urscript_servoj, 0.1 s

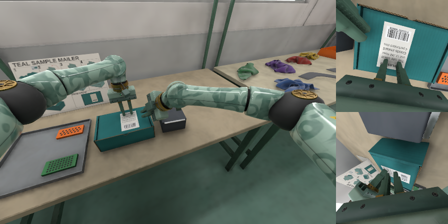R joints 100 13 -98 81 98 -39 -42, 603 107 918, 29 68 -67, -76 -26 -60, 10. L joints 105 20 -101 50 138 -108 83, 639 196 894, -12 -4 -99, -33 95 0, 24. Torso joints 240. Base. Head 0 41. Camera 193 0 1282, 76 0 -65, 0 -100 0
servoj([1.7439, 0.2349, -1.7054, 1.4093, 1.7094, -0.6829, -0.7325]) # right
rq_move(232) # right
servoj([1.8314, 0.3455, -1.7610, 0.8716, 2.4129, -1.8812, 1.4412]) # left
rq_move(199) # left
set_torso([0.240])
set_base([0.000, 0.000, 0.0000])
set_head([0.0012, 0.7135])

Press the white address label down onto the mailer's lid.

servoj([1.6810, 0.2227, -1.6547, 1.3118, 1.8475, -0.7143, -0.9173]) # right
servoj([1.8399, 0.3792, -1.7730, 0.9660, 2.3345, -1.8119, 1.4683]) # left
set_base([0.000, 0.000, -0.0004])
set_head([-0.0015, 0.7148])
